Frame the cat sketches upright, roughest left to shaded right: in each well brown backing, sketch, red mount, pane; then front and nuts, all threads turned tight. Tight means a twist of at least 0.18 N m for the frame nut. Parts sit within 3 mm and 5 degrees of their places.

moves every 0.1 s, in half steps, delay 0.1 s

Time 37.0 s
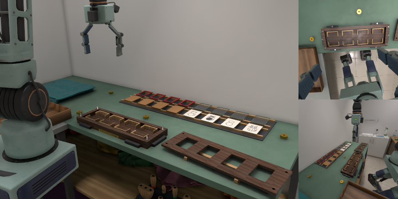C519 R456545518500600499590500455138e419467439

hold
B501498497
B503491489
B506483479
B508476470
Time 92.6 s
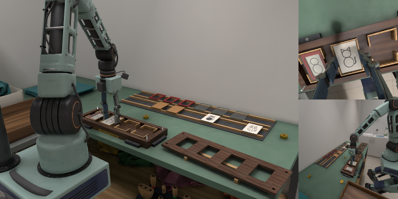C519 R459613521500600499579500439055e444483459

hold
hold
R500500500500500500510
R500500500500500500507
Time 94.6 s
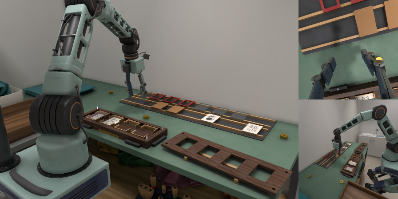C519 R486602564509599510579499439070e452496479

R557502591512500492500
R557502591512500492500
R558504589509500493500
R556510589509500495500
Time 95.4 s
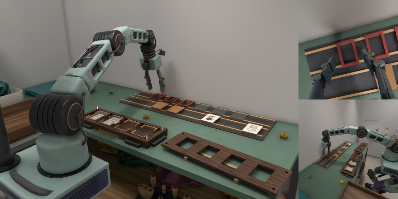C519 R509606598516597520579500439070e465531501

hold
hold
hold
R499516502498500499500
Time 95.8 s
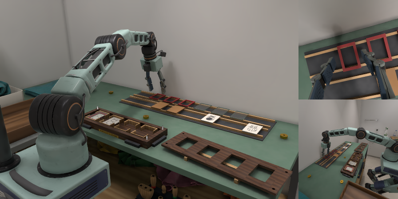C519 R510607599517596522579500439070e466535502

R499532502
R500534500498500499500
R500522500
R500514500
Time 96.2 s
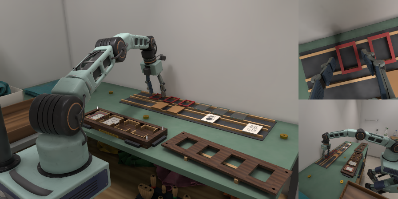C519 R510613599517596521579499439070e466537503

R500510500
hold
hold
R500500500500500500480
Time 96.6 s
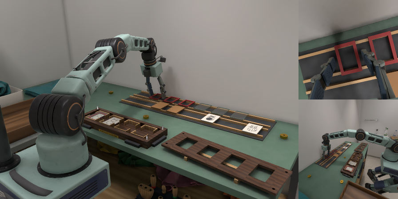C519 R510615599517596521579499439070e466538503

hold
hold
hold
R500496500
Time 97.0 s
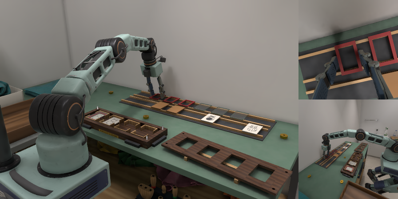C519 R510615599517596520579499439055e466538503

R499478497
R494458493500500500492
R479450472
R467454449
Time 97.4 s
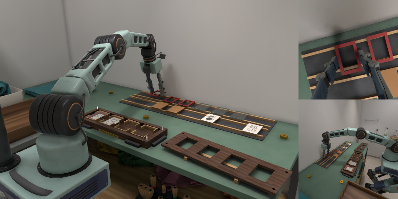C519 R509609598517596521579499439055e465535502

R455462431
R447476419
R440490410e450404438
R440496405e453418437
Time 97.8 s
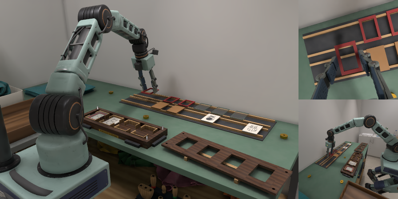C519 R500602585517596522579500439055e457510491

R442500406e460430435
R442502406497500501500
R441504408
R441502408
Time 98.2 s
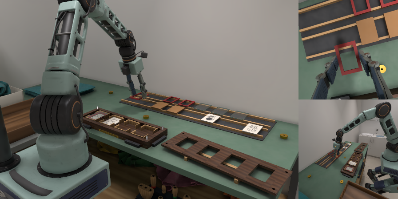C519 R485601562517596522579500439055e447493476

R441502408
R441500408
R441502408
R442502411499500502500
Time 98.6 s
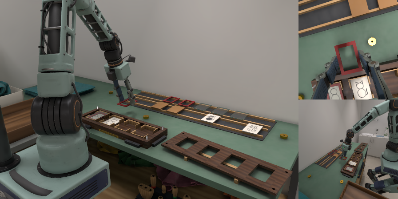C519 R472601542517596522579500439055e441483460

R444506411
R447512415
R457522437
R475532466
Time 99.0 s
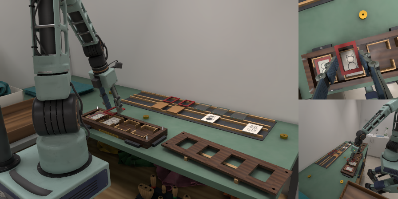C519 R460603523517596523579501439055e438477444

R492528488
R499514497
hold
R500500500
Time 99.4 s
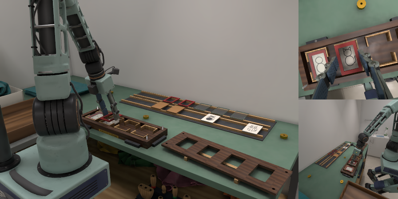C519 R458608520517596522579500439055e438477444

hold
R500502500
R502508501498500499500
R502512501
R500512500
R500510500
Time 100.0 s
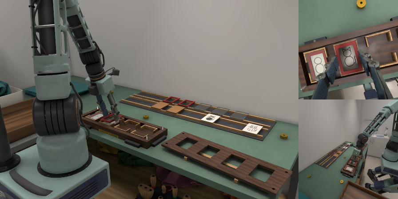C519 R458609520517596521579499439055e437477446

R500510500
R500512500
R500512500
R500508500
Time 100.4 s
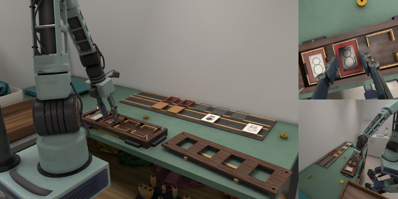C519 R458612520517596521579500439055e437478448

hold
hold
R500502500499500502510
R500502500499500502507
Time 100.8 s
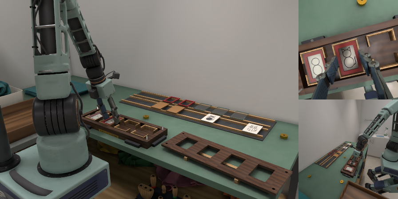C519 R458612520517596521579500439055e437478449

hold
hold
R500494500
R502476501
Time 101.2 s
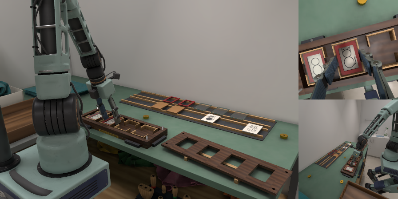C519 R458613520516597521579500439062e437478449

R510458502500500500508
R540454502
R574460505
R595474507501500498500
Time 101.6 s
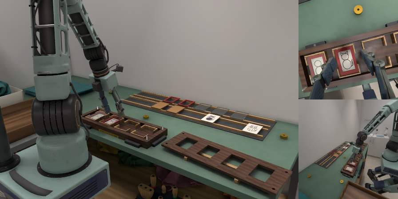C519 R464604520516597521579500439070e439477444

R603490508
R605498507
R607500508
R607500508
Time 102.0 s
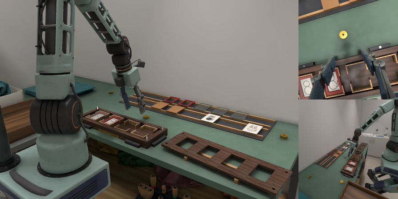C519 R487602522516596521579500439070e444478446

R607500508
R605500507
R605500507
R605500507502500496500
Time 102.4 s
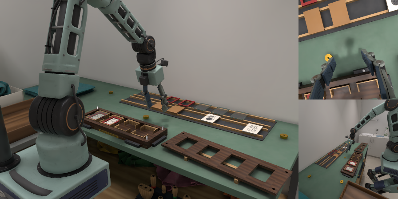C519 R510602524516596521579500439070e453481453

R605500507
R603500508e548528531
R605500507e550532530
R605500507
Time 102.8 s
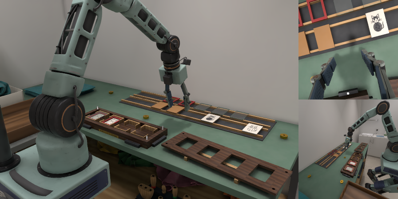C519 R530602525517596521579500439070e465487460

R605500507503502499500
R605500509
R605500507
R605500507502500496500
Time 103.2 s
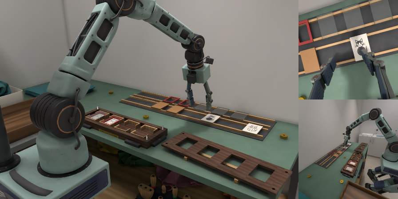C519 R556602527516596522579501438070e478495465

R605500507
R605502507
R605506507503500499500
R600510509
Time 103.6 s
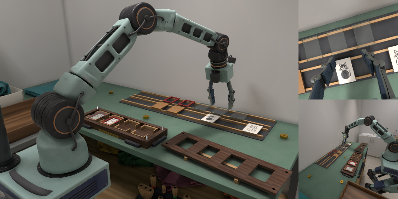C519 R580602529517596522579500439070e493509469

R590516507
R565524506
R537524505
R516512504
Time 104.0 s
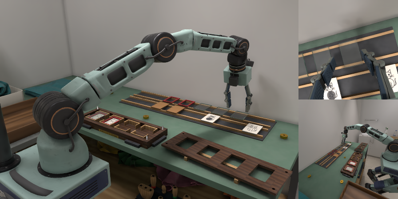C519 R596607530517596523579501439070e508531470

hold
hold
hold
hold
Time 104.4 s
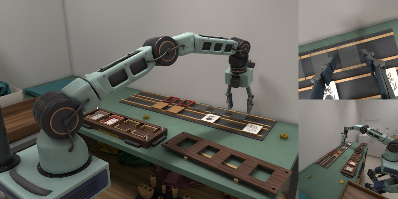C519 R597608530517596523579500439070e509534470

hold
R500498500
R502498501
hold
R500500500
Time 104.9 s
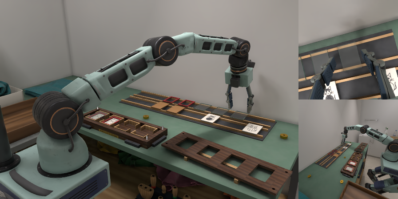C519 R597608530518596523579500439070e509534470

hold
hold
R500510500
R501524498497500501500
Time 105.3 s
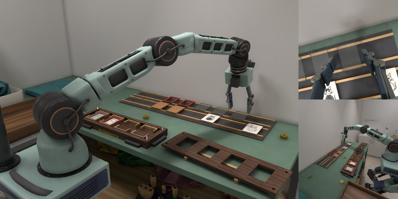C519 R597608530518596523579500439070e509534470

R501530498
R502528501
R500518500
R500510500
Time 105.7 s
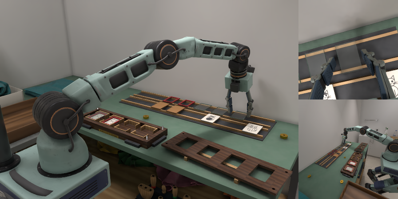C519 R598613530517596522579500439070e510537470

R500504500
hold
R500502500500502500480
hold
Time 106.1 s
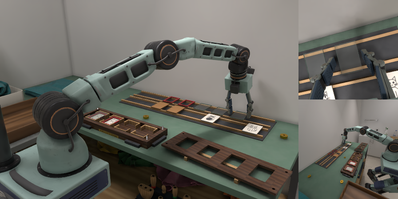C519 R598614530517596522579500439070e510537471

R500500500500500500500
hold
R500494500
R498476499
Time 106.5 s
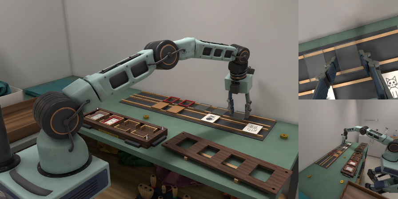C519 R598615530517596522579500438055e510537471

R487458499500500500492
R458448497
R426450495
R405462495
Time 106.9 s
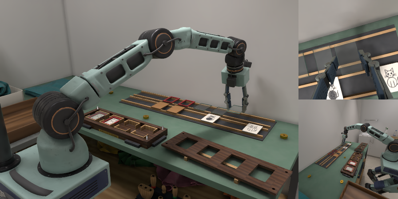C519 R591606530517596522579500438055e506528470

R397480492
R394494490
R392498489
R391500491
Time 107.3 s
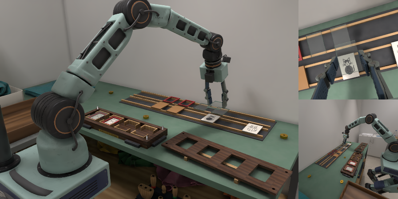C519 R572601528518596523579500438055e489505467

R393500492e429448488
R393502492
R395502493
R393500492
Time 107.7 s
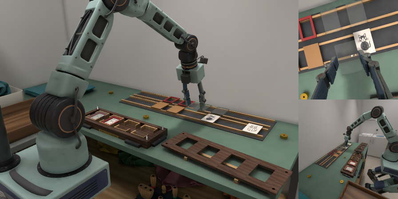C519 R545601526518596522578500438055e474492464

R393500492
R393500492
R395500493500500500500
R395500493
